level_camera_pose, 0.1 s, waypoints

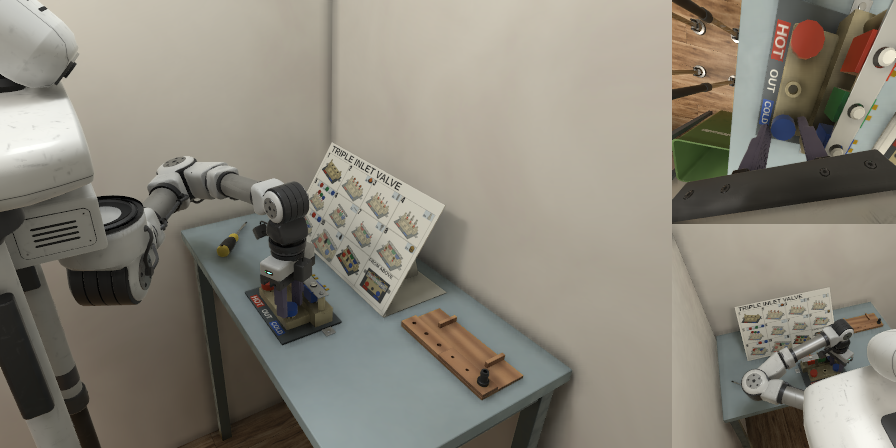R -85 595 778, -1 100 0, 54 0 84, 38. Base. Camera 646, 1 47 88, 100 -1 0
R479649445499600500554500584038 B500500500

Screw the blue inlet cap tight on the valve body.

R478649444499600500500500600038 B499501500
